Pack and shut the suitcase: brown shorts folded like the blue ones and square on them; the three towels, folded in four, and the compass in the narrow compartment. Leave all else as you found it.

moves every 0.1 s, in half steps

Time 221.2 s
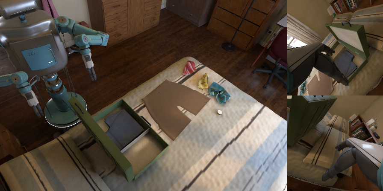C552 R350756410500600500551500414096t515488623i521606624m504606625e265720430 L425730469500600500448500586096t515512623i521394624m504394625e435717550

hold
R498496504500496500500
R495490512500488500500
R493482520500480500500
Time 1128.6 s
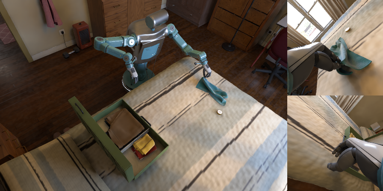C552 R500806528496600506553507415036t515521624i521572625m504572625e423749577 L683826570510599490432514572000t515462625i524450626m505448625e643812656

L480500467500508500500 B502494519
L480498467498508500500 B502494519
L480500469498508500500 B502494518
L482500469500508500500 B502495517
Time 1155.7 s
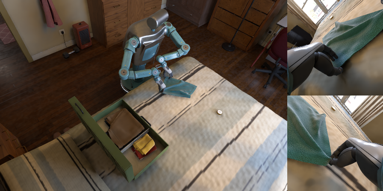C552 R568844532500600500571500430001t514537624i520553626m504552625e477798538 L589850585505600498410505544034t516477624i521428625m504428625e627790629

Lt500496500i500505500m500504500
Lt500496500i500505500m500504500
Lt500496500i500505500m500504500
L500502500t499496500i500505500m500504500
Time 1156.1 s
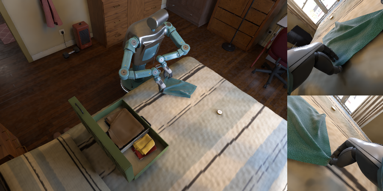C552 R568844532500600500571500430001t514537624i520553626m504552625e477798538 L589850585505600498410505544024t516473624i521434625m504432625e627790629

L500504500t499496500i500505500m500504500
Lt500496500i500505500m500504500
Lt500496500i500506500m500504500
Lt500496500i500507499m500505500
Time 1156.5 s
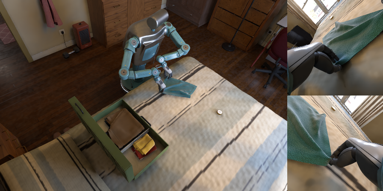C552 R568844532500600500571500430001t514537624i520553626m504552625e477798538 L589850585505600498410506544017t515468624i521437626m504436625e627790629

L498504502t500496500i500507499m500505500
Lt500496500i500507499m500505500
Lt500496500i500506500m500505500
Lt500496500i500506500m500505500
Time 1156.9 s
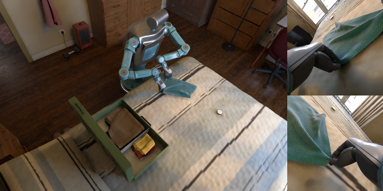C552 R568844532500600500571500430001t514537624i520553626m504552625e477798538 L589850585505600497410506544006t515464625i522443626m504441626e627790629

Lt500495500i500507499m500505500
L498506500t500495500i499503499m500506500
Lt500494500m500506500
L498504502t500495499i499505499m500502499
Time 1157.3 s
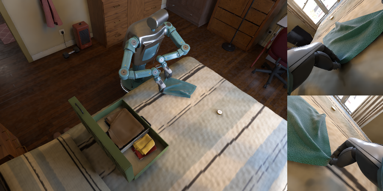C552 R568844532500600500571500430001t514537624i520553626m504552625e477798538 L589850585505600497410506544003t515462626i521444626m504444627e627790629

R500500498 Lt501489496i499510497m500505497
Lt502482493i499515495m500507496
L498504502t502477491i499517493m500508496
hold
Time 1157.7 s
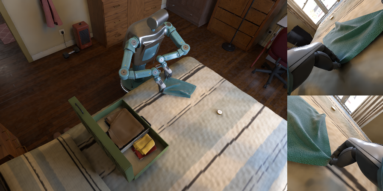C552 R568844532500600500571500430001t514537624i520553626m504552625e477798538 L589850585505600498410506544000t516462625i522446626m504447625e627790629

hold
hold
Lt501478491m501505498
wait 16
R500496500 L502498498500502502500
R500494502498498500500 L506492496500504502500
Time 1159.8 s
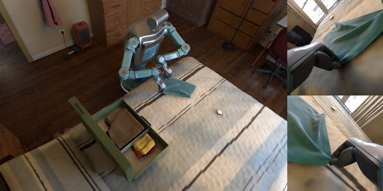C552 R568843532500600500571500430001t514537624i520553626m504552625e477798538 L589850585505600498410505544000t517462625i523447626m504448625e628790629

R502490502498498498500 L512482495500508500500
R502488502498496498500 L516474495500510500500
R502484502498496498500 L518472497500510500500
R502486502498496498500 L516472497500510500500
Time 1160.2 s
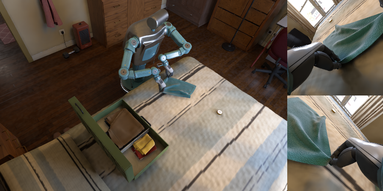C552 R568841532501600499573499432001t514537624i520553626m504552625e477797538 L591846584504600497413505549000t517462625i523447626m504448625e631786631

R502486502498496496500 L516472495500510500500
R502486502498496496500 L516472495500510500500
R502488502498496498500 L514476497500508500500
R502492502 L508484496500506500500
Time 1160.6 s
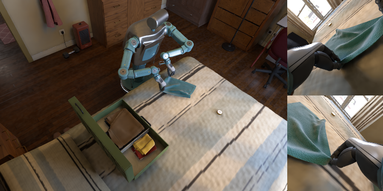C552 R568838532504600497575496434001t514537624i520553626m504552625e476797538 L595839583504600497417505556000t517462625i523447626m504448625e635782633

R500496500498498500500 L506492498
hold
R500500500500500500500
hold
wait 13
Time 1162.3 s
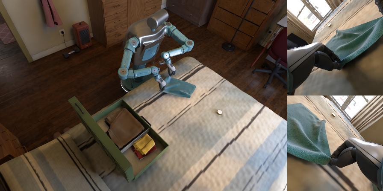C552 R569838532504600497575495435001t514537624i520553626m504552625e476796538 L596838583504600497418505557000t517462625i523447626m504448624e636781634

hold
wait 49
R502490498500498498500 L506488496500504500500
R506476498498496498500 L514476493498508498500e512474507
R512464497496494496500 L525464489498510496500e517464511
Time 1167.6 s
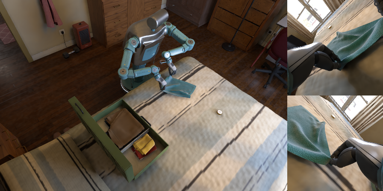C552 R570834532505600496577494436001t514537624i520553626m504552625e476796537 L598835582505600496420507560000t517462625i523447626m504449624e637779635

R516456495496492496500 L529456487496512496500e521462517
R516452495496492494500 L531450486496512496500
R516450495496492494500e506476490 L533450486496512496500
R516452495496490496500 L533450486496512494500
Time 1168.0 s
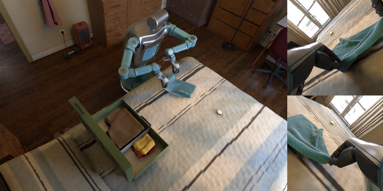C552 R573825531509599494580489440001t514537624i520554626m504552625e477792536 L604826579508599493425510565000t517462625i523447626m504449624e642771639

R516452495496490496500 L533452486496514494500
R516452495496492494500 L531452486496514496500
R518452495496494494500 L533450486494512496500
R520452493496498494500 L533450486494510496500
